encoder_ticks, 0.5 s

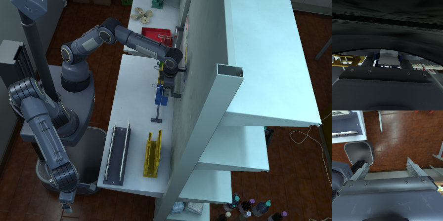R joints 51 -3 -5 93 -12 73 -54, 226 -549 222, 0 0 -100, 0 -100 0, 110. L joints -38 51 -22 48 -2 92 22, 557 7 256, 0 0 -100, 0 -100 0, 65. Torso joints 561. Base. Camera 459 -895 1436, 7 55 -83, 99 7 13
2626,2015,1991,3108,1911,2881,1433,110,1621,2623,1799,2592,2027,3091,2301,65,561,0,0,2048

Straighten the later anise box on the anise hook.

2626,2015,1991,3108,1911,2881,1433,110,1625,2627,1800,2582,2028,3095,2298,64,561,0,0,2048
